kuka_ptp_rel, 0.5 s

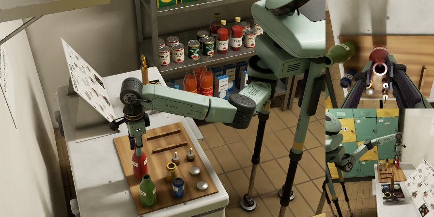R joints -52 109 79 68 76 107 -20, 795 160 168, 0 0 -100, 0 -100 0, 25. Torso joints 610. Camera 982 1162 1181, -21 -74 -64, -95 31 -4

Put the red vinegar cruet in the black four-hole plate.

PTP_REL {A1 6.50, A2 3.97, A3 -2.41, A4 7.61, A5 -5.83, A6 0.78, A7 -16.04}
GRIP(14.0)
